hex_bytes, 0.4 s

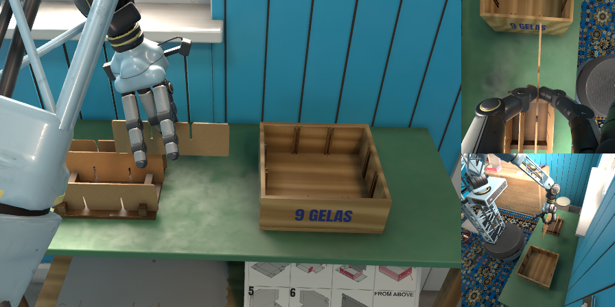R -118 563 774, 33 94 -2, -3 -1 -100, 0, tips 0 -12 175, 30 126 156, 0 9 176, -30 126 156. Camera 773, 0 64 77, 100 0 0

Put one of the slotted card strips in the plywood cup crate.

C557FD97C7E17D380CFFF800800800800800800800800800800800800
